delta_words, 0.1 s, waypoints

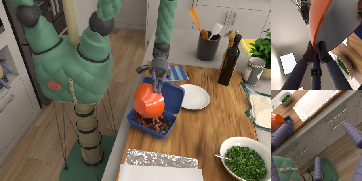R -458 530 641, 75 47 -46, -47 -11 -88, 102. L 95 654 754, -14 34 -93, -17 92 36, 9. Camera 905, 1 65 76, 100 -1 0

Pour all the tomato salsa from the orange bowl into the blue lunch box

R down 1 tipaway 0 open 1 L right 25 up 17 away 29 tipnear 8 tipleft 6 close 9
